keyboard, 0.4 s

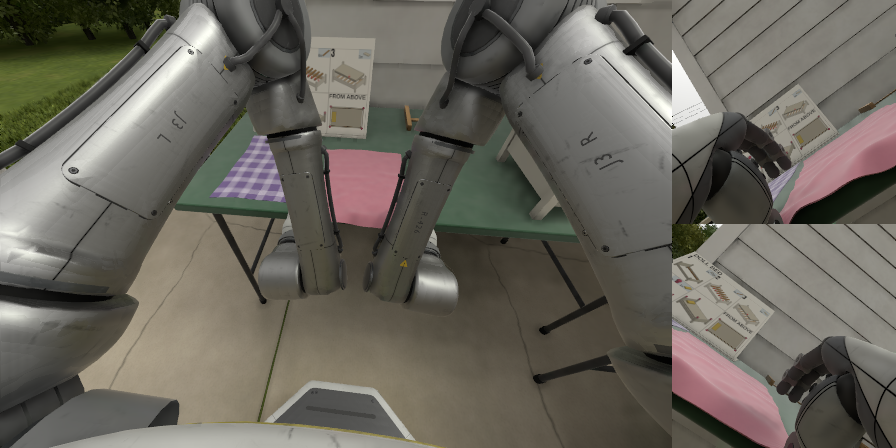R 159 422 405, 8 67 73, 7 -74 67, 58, tips 12 13 134, 24 88 136, 6 88 135, -12 89 132. L -47 423 427, 8 67 74, -7 74 -67, 59, tips 13 -13 134, 25 -88 135, 7 -89 135, -12 -89 131. Base. Head 6 48. Camera 437, 0 75 67, 100 0 0

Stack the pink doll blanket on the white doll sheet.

R> d1 r10 w1 k1 L> r12 k1
